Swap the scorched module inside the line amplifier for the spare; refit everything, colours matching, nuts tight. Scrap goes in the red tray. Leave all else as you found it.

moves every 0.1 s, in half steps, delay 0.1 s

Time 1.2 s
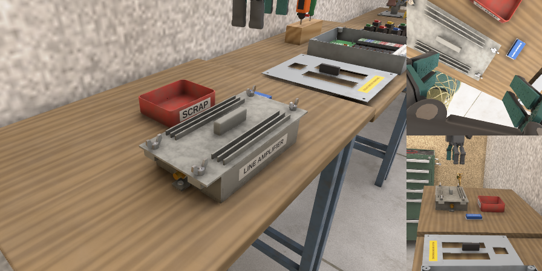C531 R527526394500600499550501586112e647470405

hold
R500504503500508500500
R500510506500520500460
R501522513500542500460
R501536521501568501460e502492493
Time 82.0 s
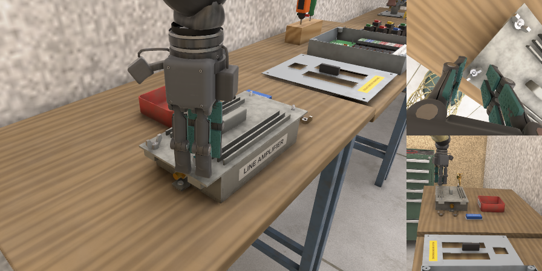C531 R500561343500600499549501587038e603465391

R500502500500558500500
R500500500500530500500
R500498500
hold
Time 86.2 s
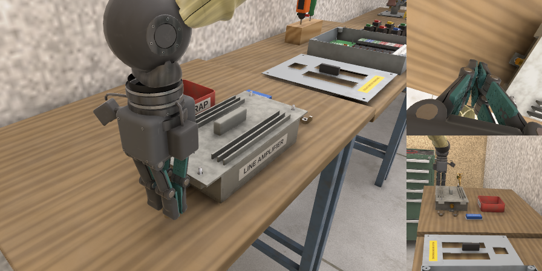C531 R488575331500600499565500576003e584467381

R499510499501504501524
hold
hold
hold
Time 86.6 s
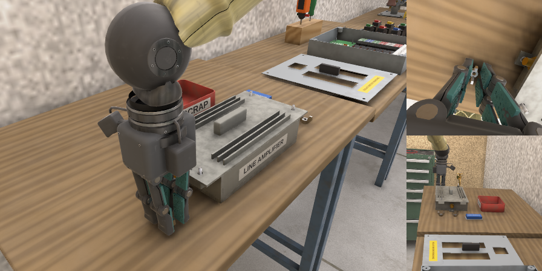C531 R488578331500600500567500574029e584467380

hold
hold
R500488500
R501472501499502499500
R500450506500510500500e520486501
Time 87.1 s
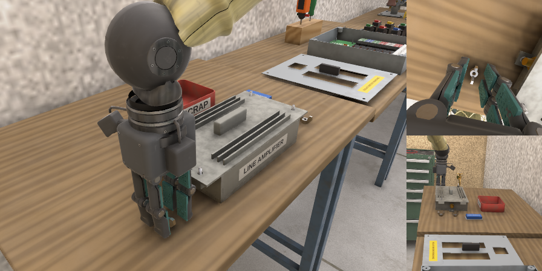C531 R488577331500600500567500574030e584467380

R497436514500522500500
R492428529500544500500
R489430541500564500500e529460476
R487444550500580500500e524464473
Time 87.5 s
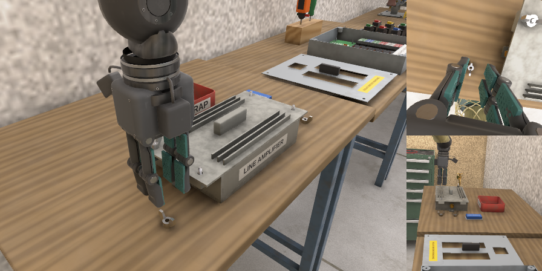C531 R487562336500600499584500555030e591459377

R487464556500586500500e515468469
R485484555500588500500e505472468
R485494555500590500500e498476466
R485500555500588500500e493480466
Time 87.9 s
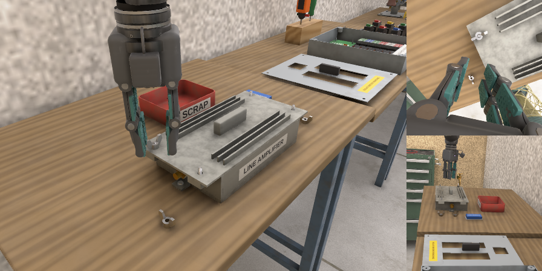C531 R484555348500600499600500492030e593453371

R487500553501582499500e491482464
R490500545503568500500e491486470
R492500532501552501500e494490479
R495498518501530501500
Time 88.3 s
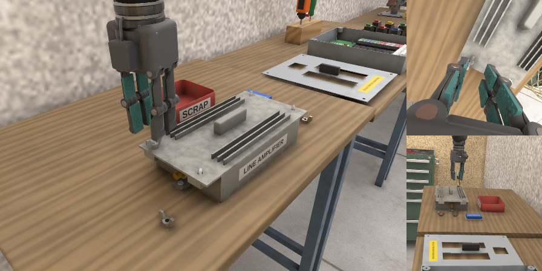C531 R481555357500600499583499444030e591451366

hold
R500500500501502499500
hold
hold
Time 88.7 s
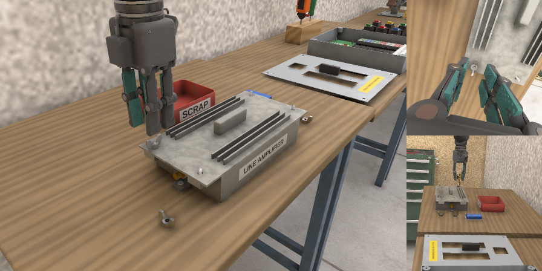C531 R480555360500600499574499432030e591450364

hold
R501510499
R500522497
R499528499500498500500
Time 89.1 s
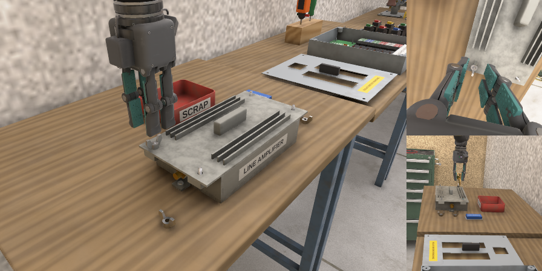C531 R481557360500600499574499432030e590450363

R500526500
R500520500
R500512500
R500506500e500504508
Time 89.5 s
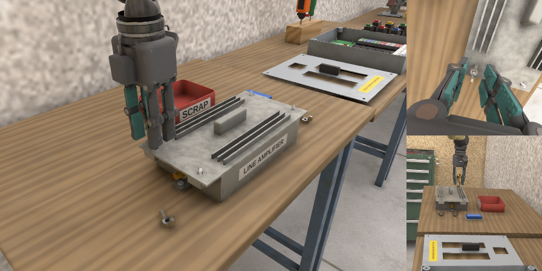C531 R480562360500600499574499433030e588451364

R501504499
hold
hold
R499498499500500500470
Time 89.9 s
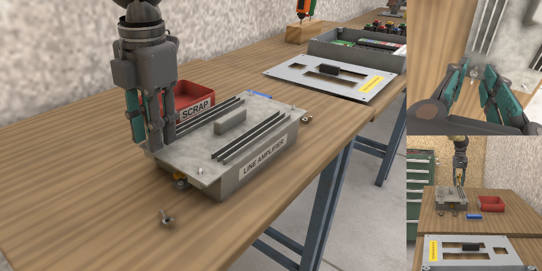C531 R481563360500600499574499433030e588452365

hold
hold
hold
hold
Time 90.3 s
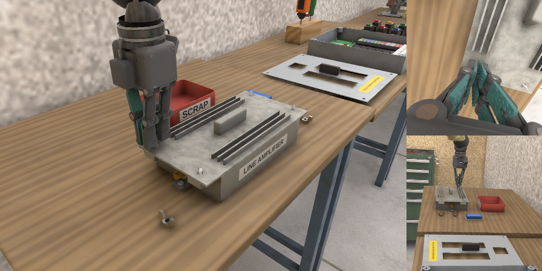C531 R480563360500600499574499433004e588452365

hold
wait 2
R500500500500478500500
R501500499500454500500
R501500499500428500500e511528550
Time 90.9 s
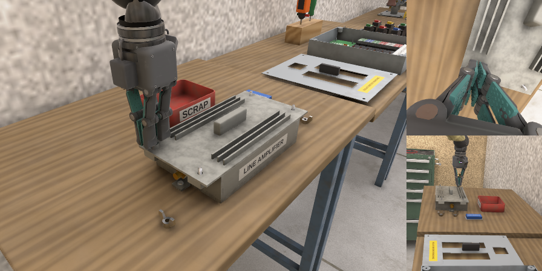C531 R480563360500600499578500438003e588452366

R500500497500408500500
R500498497500400500500e511544564
R500498497499396499500
R500498497499398499500
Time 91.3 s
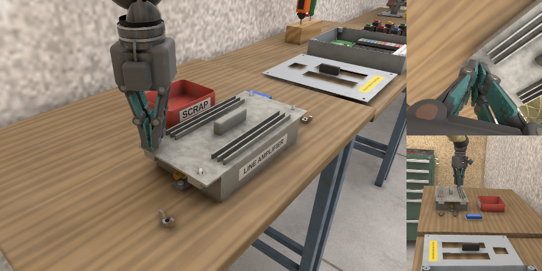C531 R480563360500600500600500507003e591462380

R500498497499398501500e507546554
R501498499497398500500
R501498499497398500500e505546547
R500498497499398499500e503548544
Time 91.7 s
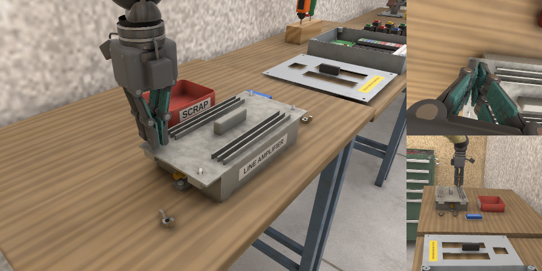C531 R480563360499600500566501575003e592471390

R501498499499400499500
R501498499499398499500e500542535
R501498499499398499500
R501498499499400499500e499540528
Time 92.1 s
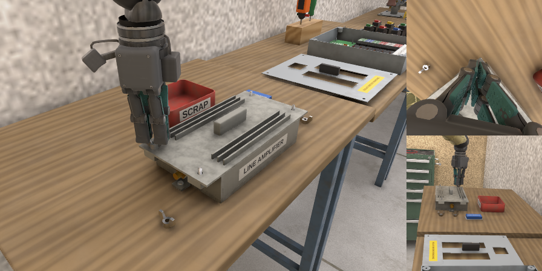C531 R480562360499600500494500600003e592480398

R501498499500400500500
R501498499500398500500e498538524
R501498499500402500500
R501498499500422500500e497530517
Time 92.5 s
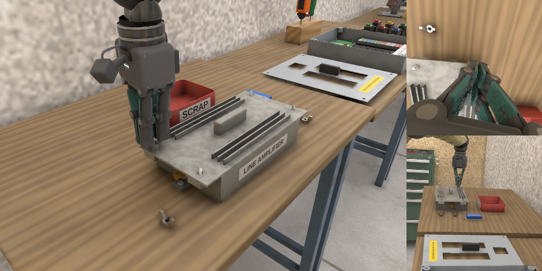C531 R480562360499600499427500568003e592488403

R501498499500446500532
R501498499500490500500
R501496499500534500500
R499496499500570500500e500476486
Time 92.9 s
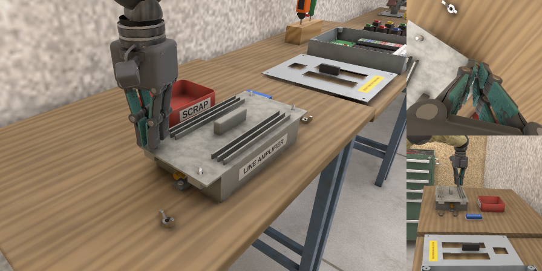C531 R481562360499600499412500548029e592489404

R499496499500594500500
R500498500500604500500e501466477
R500498500500602500500
R500500500500602500500e501464475
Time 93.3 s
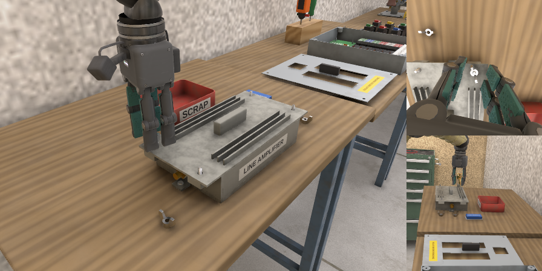C531 R481562360499600499464500593038e592481399

R501498499500602500500
R501498499500602500500e501460469
R500498500500604500500
R500500500499604499500e497460465
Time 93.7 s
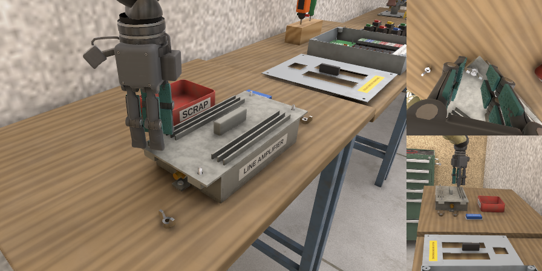C531 R481562360499600499540501592038e592472392

R500498500500602500500
R500500500500602500500e496460457
R500498497500602500500
R500502500500602500500e495460450
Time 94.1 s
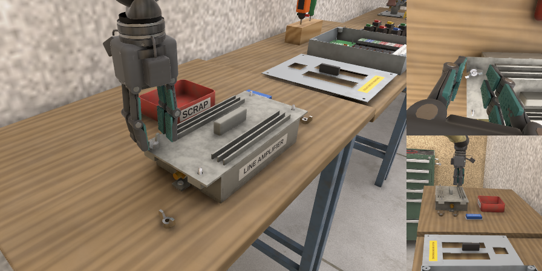C531 R481562360500600499593501536038e591463382

R500502500500600500462e493464452
R500502500500580500500
R500502500500554500500
R501502499500510500500e500498497
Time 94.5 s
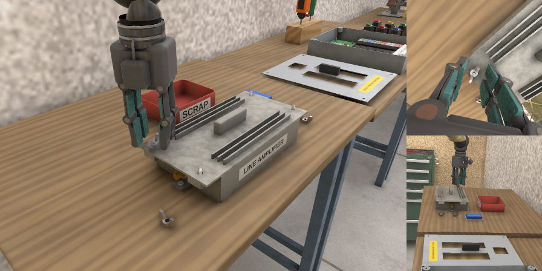C531 R480562360500600499596500471012e590456373

R501500499500464500500e503516524
R501500499500428500500e506530544
R501500499500406500500
R501500499500396500500e507544554
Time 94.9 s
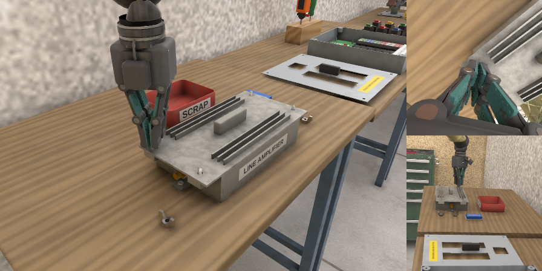C531 R480563360500600499600500503003e591461380

R501500499500394500500e507548554
R501500499500394500500e505548550
R501500499500394500500
R500500497500396500500e501544542
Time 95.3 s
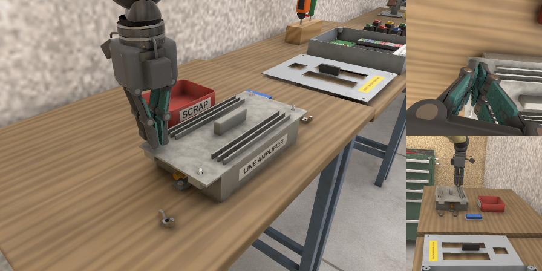C531 R480562360500600499568501573003e592471390

R500500497500396500500
R501500499500396500500e502544537
R501500499500396500500
R501500499499396501500e500542530
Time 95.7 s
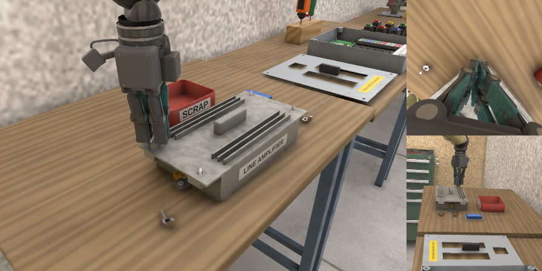C531 R480562360500600500497500600003e592480398

R501500499500396500500
R501500499500394500500e498542527
R501500499500398500500
R501498499499418499500e498532518
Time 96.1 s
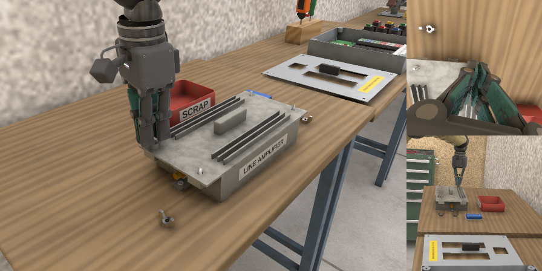C531 R480562360499600500427500568003e592488403

R501500499499442499500
R501500499500468500500
hold
hold
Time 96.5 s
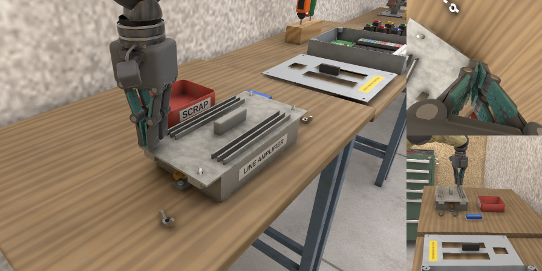C531 R481562360499600499407500538003e592491405

R501498499500522500532
R501498499500548500500e502486493
R500496500500574500500
R499494499500592500500e502468482
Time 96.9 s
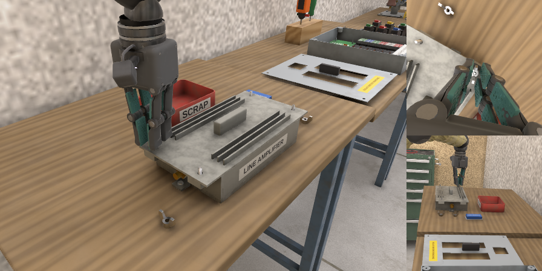C531 R481562360499600499415500553026e592489404

R499496499500602500500
R500498500500604500500e502464476
R500498500500604500500
R500498500500604500500e502464473
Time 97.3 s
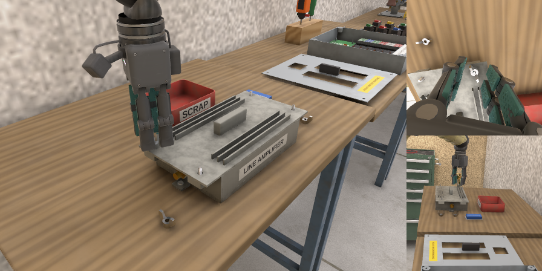C531 R481562360500600499483500598038e592479397

R500498500500602500500
R500500500500604500500e500460467
R499498499500602500500
R501500499500602500500e498460463
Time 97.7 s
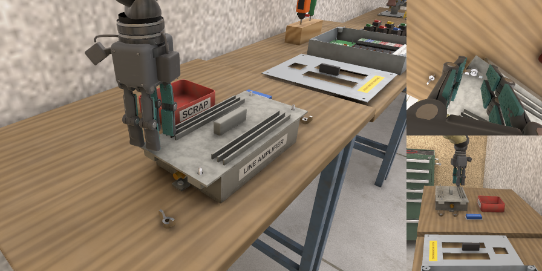C531 R480562360500600499549501587038e592473392

R501500499500602500500
R500500500500602500500e496458455
R500500500500602500500
R499502499500600500462e493460449
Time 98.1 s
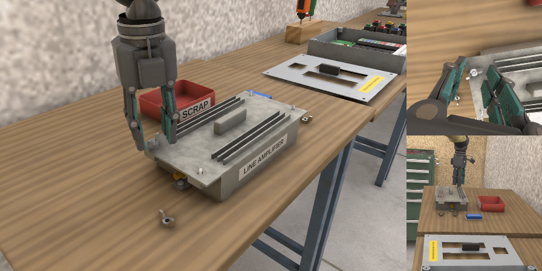C531 R480562360500600499598500517038e591461380

R500502500500580500500
R500502500500554500500
R500500500501508501500e500498497
R501500499501464501500e505518526
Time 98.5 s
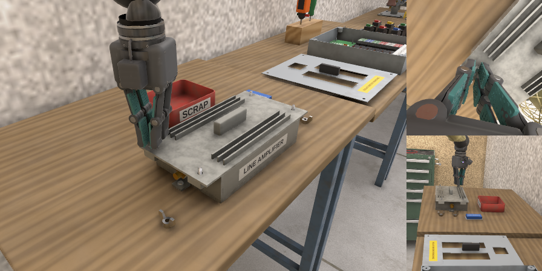C531 R480563360500600499594500467004e590457374

R501500499500428500500
R501500499501406499500e505540550
R500500497501396499500
R500500497500396500500e504544551
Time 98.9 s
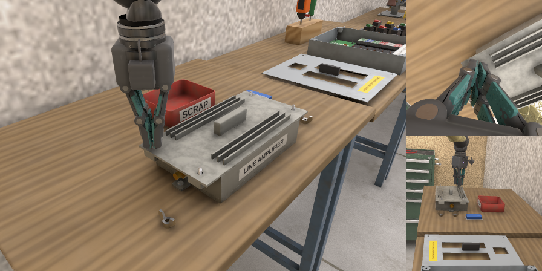C531 R480562360500600499597500522003e591464383

R500500497500396500500
R501500499500396500500e504546545
R501498499500394500500
R501498499499394501500e503546538
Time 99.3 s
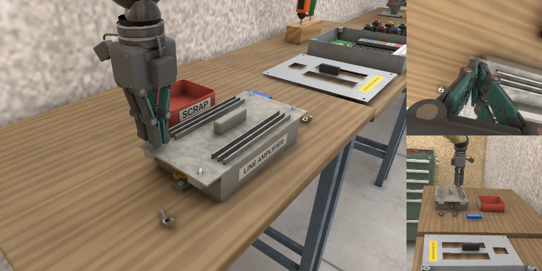C531 R480562360500600500553500585003e592474393

R501498499500396500500
R501498499500398500500e500542533
R501498499500398500500
R501498499499396499500e498540527
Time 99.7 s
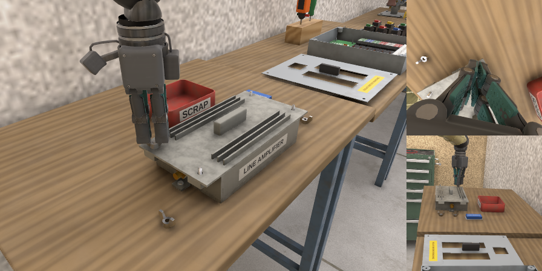C531 R480562360499600500477500597003e592482400

R501498499500396500500
R501498499500402500500e498536521
R501498499500418500500
R501498499500444500532
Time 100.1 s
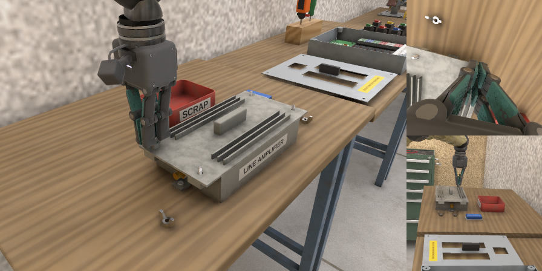C531 R480562360499600499417500555003e592490404

R501498499500490500500
R500498500500536500500e499492496
R499498499500572500500
R499496499500592500500e502470482
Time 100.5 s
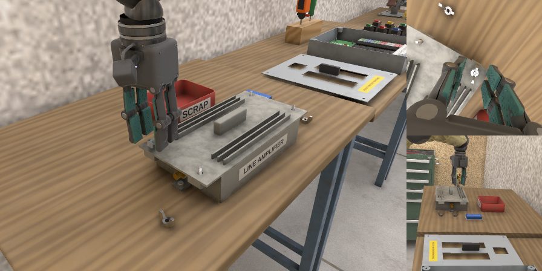C531 R481562360499600499419500559038e592488403

R501496499500600500500
R500498500500604500500e502464476
R500498500500604500500
R500498500500602500500e500464473
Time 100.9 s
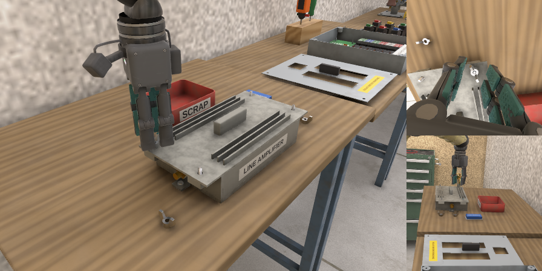C531 R481561360499600500473500596038e592482399

R500498500500602500500
R500500500500604500500e498462469
R499498499500602500500
R501500499500604500500e500458462
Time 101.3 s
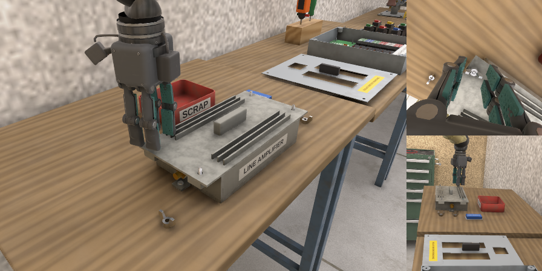C531 R480561360500600500549500587038e592473393

R501498499500602500500
R500498500500602500500e497458456
R499500499500604500500
R499504499500600500462e492462450
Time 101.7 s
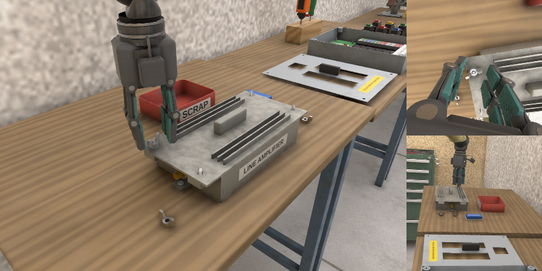C531 R481562360500600499599500517038e591462380

R500502500501580501500
R501502501501554501500
R501500499500510500500e500498497
R501500499500466500500e503518527
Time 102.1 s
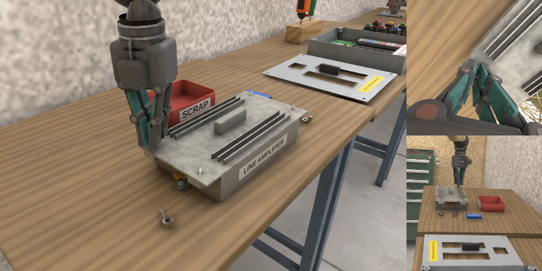C531 R480562360499600500594500467004e590457374

R501500499500428500500
R501500499500404500500e505542553
R500500497499396499500
R500500497499394499500e504548551
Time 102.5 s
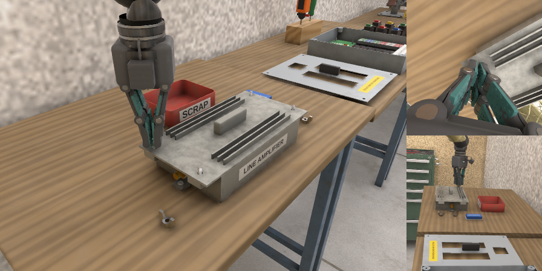C531 R480562360499600500599501512003e591462381

R500500497500394500500
R501500499500394500500e504548548
R501500499500396500500
R501500499500394500500e501546540
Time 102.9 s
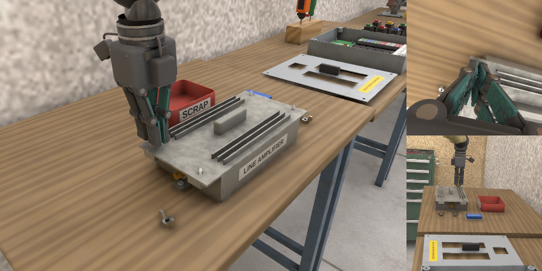C531 R480562360500600500553500585003e592474393

R501500499499394499500
R501500499499394499500e500544533
R501500499500396500500
R501500499500396500500e499542528
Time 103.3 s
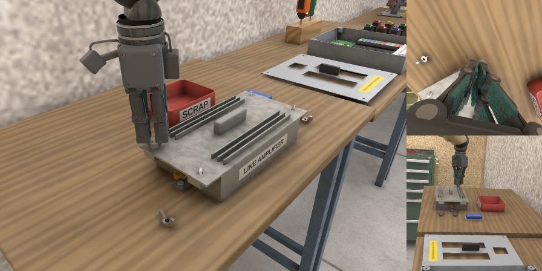C531 R480562360499600500477500597003e592483400

R501500499500396500500
R501500499499400499500e498536521
R501500499500420500500
R501500499500442500500e498522513
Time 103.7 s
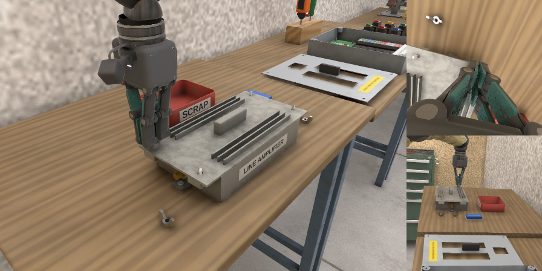C531 R480562360499600499417500555003e592490404

R500500500500468500500
hold
hold
hold
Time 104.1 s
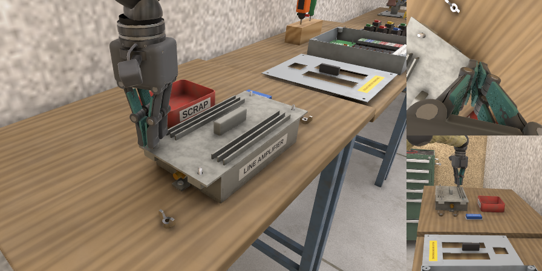C531 R480562360499600499407500537003e592492405

hold
R500498500500522500532
R500498500500548500500
R501496499500572500500e502478487
R501494499500592500500
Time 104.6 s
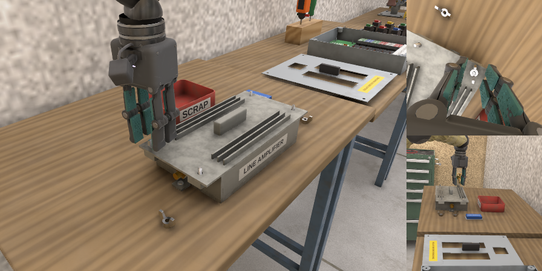C531 R481562360499600499424500565038e592488403

R500496500500602500500e501466477
R499498499500602500500
R499500499499604499500e499464476
R500498500500604500500
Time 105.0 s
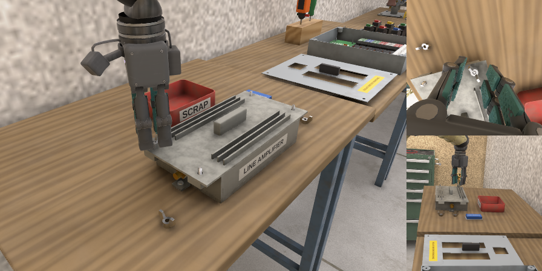C531 R480561360500600499492501600038e592480398

R500500500500602500500e501462472
R501498499500602500500
R500498500500604500500e500460465
R501498499500602500500
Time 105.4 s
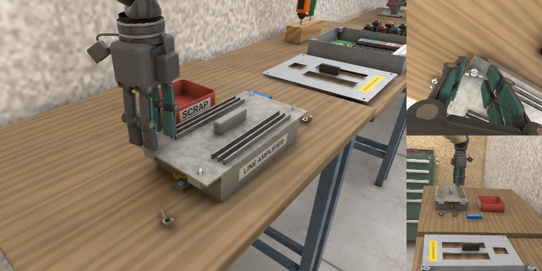C531 R480561360500600499565501576038e592471391

R501500499500602500500e497460462
R499498499500602500500
R499502499500604500500e493460452
R500502500500600500462
